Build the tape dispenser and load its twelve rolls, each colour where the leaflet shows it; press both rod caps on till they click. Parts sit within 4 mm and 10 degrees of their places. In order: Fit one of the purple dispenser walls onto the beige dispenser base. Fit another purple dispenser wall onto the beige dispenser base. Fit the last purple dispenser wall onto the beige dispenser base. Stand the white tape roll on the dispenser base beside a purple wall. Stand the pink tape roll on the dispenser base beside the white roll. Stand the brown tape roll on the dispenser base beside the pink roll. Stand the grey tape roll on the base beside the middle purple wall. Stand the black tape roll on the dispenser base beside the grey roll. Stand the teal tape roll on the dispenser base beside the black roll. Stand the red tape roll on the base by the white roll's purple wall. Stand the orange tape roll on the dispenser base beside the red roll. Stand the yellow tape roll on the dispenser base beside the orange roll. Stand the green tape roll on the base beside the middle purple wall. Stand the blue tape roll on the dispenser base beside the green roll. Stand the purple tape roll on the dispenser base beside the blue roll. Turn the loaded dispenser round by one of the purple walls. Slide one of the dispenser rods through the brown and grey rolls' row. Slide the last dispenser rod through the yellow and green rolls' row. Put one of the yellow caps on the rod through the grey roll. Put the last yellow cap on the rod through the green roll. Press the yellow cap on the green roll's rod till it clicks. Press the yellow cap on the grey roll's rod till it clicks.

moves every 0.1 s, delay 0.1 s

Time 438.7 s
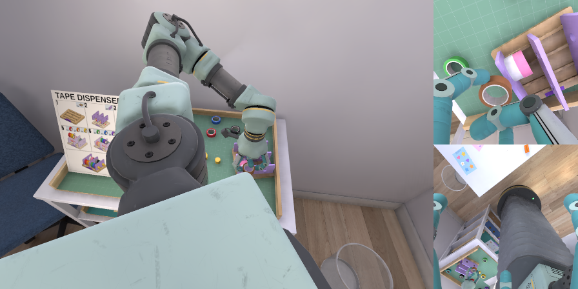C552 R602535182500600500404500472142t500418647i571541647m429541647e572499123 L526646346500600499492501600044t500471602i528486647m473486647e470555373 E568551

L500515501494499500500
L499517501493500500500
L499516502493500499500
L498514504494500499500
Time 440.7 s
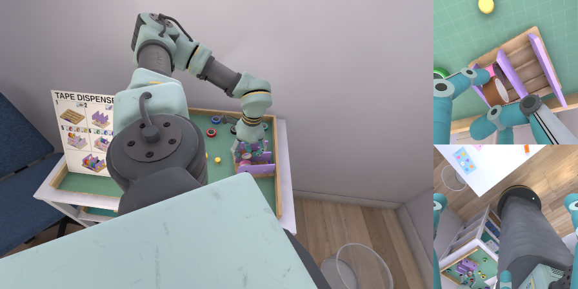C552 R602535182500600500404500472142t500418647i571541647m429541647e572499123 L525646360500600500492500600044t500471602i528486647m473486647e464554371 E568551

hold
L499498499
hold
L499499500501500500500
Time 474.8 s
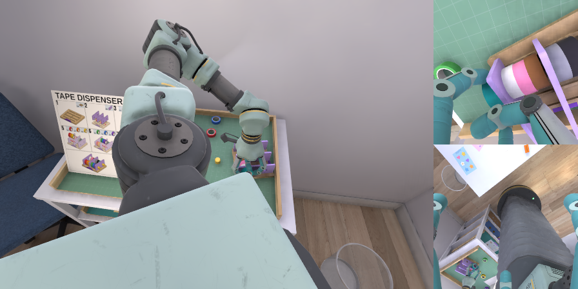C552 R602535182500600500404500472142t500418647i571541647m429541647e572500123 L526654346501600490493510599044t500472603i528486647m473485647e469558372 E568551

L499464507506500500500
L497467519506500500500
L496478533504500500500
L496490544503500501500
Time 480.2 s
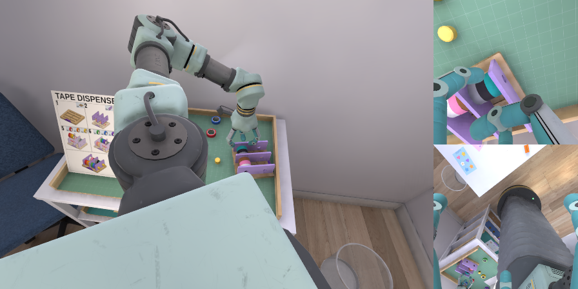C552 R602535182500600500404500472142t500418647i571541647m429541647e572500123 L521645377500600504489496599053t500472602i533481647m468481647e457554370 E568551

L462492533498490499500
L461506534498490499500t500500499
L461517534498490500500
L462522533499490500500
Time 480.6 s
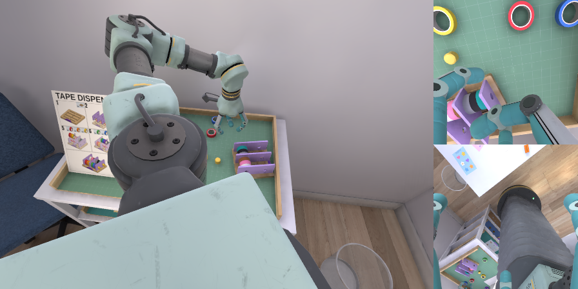C552 R602535182500600500404500472142t500418647i571541647m429541647e572500123 L508644390500600502476499597053t500472602i533481647m468481647e448553366 E568551

L464522532499490500500t500500501
L467521528499491500500t500500501
L476520520500494500500
L486520511500496500500
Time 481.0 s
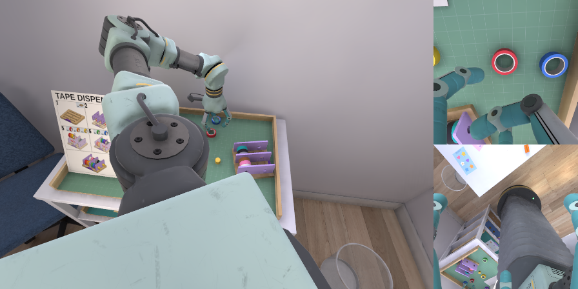C552 R603535182500600500404500472142t500418647i571541647m429541647e572500123 L495652401500600499464501593053t500472603i533481647m468481647e448554366 E568551

L494513504t500500499
hold
hold
Lt500500501
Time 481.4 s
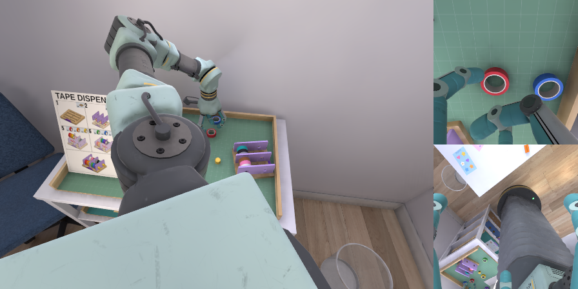C552 R603535182500600500404500472142t500418647i571541647m429541647e572500123 L492657403500600499462501593053t500471602i533481647m468481647e450555367 E568551

Lt500500501
L499500499
L499506498
L499512497501500500500
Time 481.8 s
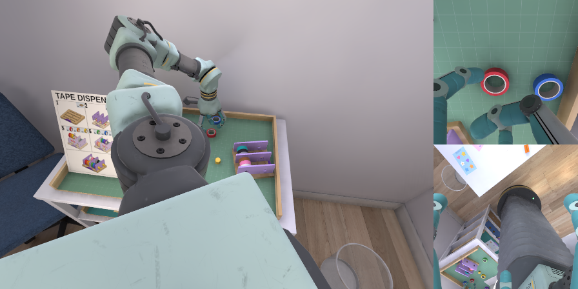C552 R602535182500600500404500472142t500418647i571541647m429541647e572500123 L492658403500600499462501593053t500472603i533481647m468481647e451555367 E568551

L500515497
L500515498
L500509499
L499503499
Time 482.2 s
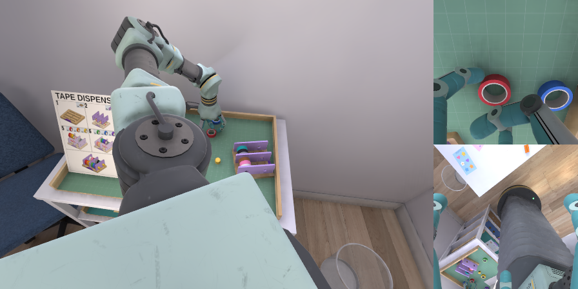C552 R602535182500600500404500472142t500418647i571541647m429541647e572500123 L492664403500600500462500593053t500471603i533481647m468481647e454556368 E568551

hold
hold
hold
Li492505500m508505500
hold
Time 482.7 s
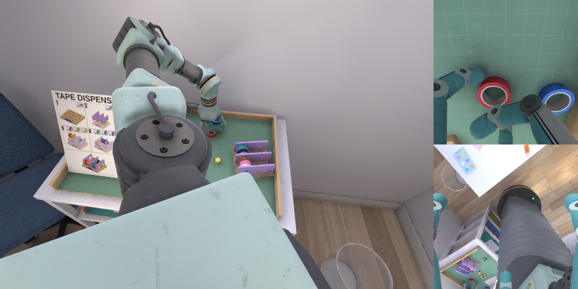C552 R602535182500600500404500472142t500418647i571541647m429541647e572500123 L492664403500600500462500593053t500471603i532481647m468481647e454556369 E568551

hold
Li496502500m504502500
Li493502499m506502499
Li491502498m508502499
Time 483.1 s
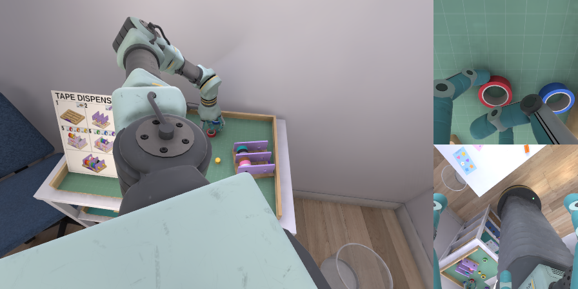C552 R602535182500600500404500472142t500418647i571541647m429541647e572500123 L492664403500600500462500593044t500471603i527486647m473486647e454556369 E568551

Li489502497m510502498
Li488501496m512502497
Li486501495m513502496
hold
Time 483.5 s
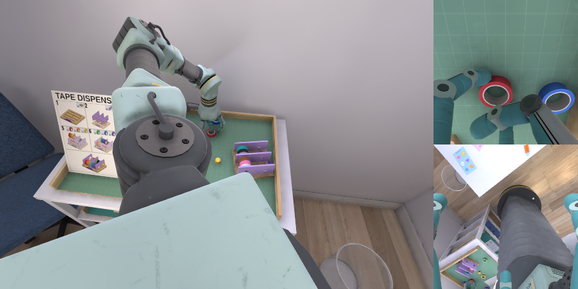C552 R602535182500600500404500472142t500418647i571541647m429541647e572500123 L492664403500600500462500593042t500471603i526486647m474486647e454556369 E568551

hold
hold
L500486498i499500500m502500499
L503473495500501500500t500500499m501500500
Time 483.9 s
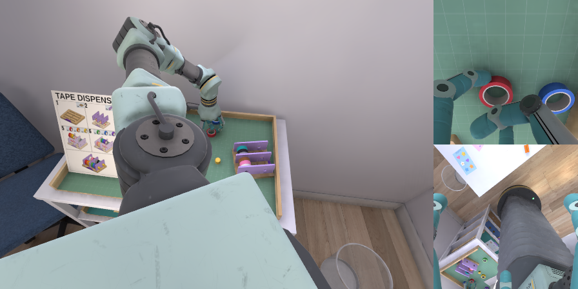C552 R602535182500600500404500472142t500418647i571541647m429541647e572500123 L492663403500600500462500593043t500472603i526486647m473486647e454556368 E568551

L515465486500503500500
L527466475500505500500
L536468468500507500500
L539470466500508500500t500500501
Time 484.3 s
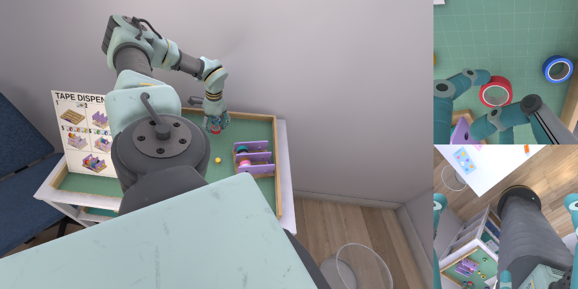C552 R602535182500600500404500472142t500418647i571541647m429541647e572500123 L501651396500600500468500595044t500471602i527486647m472486648e449554367 E568551

L541472465500508500500
L542474464500508500500
L542481463500507500500
L543488462500507500500
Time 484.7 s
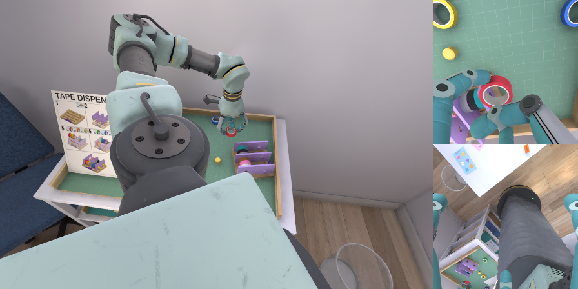C552 R602535182500600500404500472142t500418647i571541647m429541647e572500123 L516642383500600501477499597044t500471603i527486647m472486648e453553368 E568551

L544496461500508500500
L544501461500508500500e545503512
L543504462499508500500e547503509
L541505465500507499500
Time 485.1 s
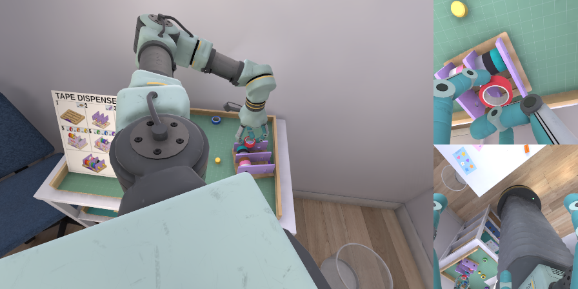C552 R602535182500600500404500472142t500418647i571541647m429541647e572500123 L533642369500600501487499599044t500471603i527486647m472486648e468555372 E568551

L531509472499505499500
L519512481500503500500
L508509491
L502504496500501500500
